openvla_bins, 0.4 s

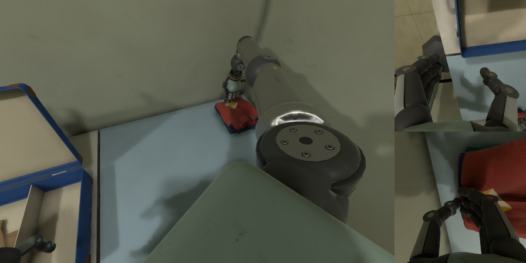R 179 -191 964, -6 54 84, 38 79 -48, 1, tips 0 -6 144, 23 5 145, 0 13 148, -23 5 146. L -347 318 371, 6 60 79, -17 -78 60, 79, tips 0 50 145, 23 -47 146, 0 -47 146, -23 -47 147. Base. Head -49 49. Camera 1430, 0 -66 -75

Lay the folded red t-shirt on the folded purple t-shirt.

127 123 125 129 128 128 10 128 126 128 128 134 128 128 129 126 128 133 128 128 128 128 128 128 128 161 128 128 128 128 128 128 128 128 128 128 128 128 128 128 128 128 128
